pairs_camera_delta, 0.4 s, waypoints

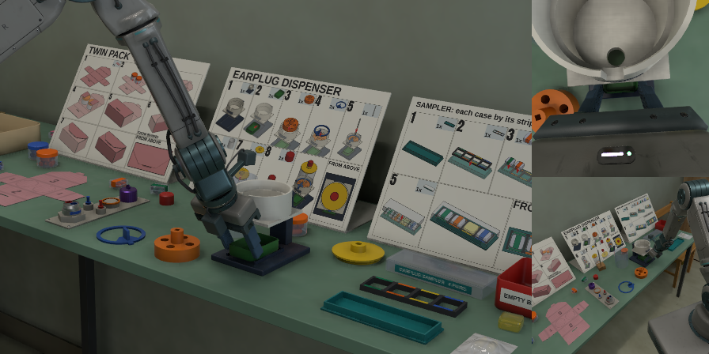R -43 124 1590, 29 71 65, 80 20 -57, 55. Camera 623, 3 -96 -29

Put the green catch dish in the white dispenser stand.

position x=+1 y=+3 z=+3 rotation rx=+0.0 ry=+0.0 rz=-0.1 grip=-10
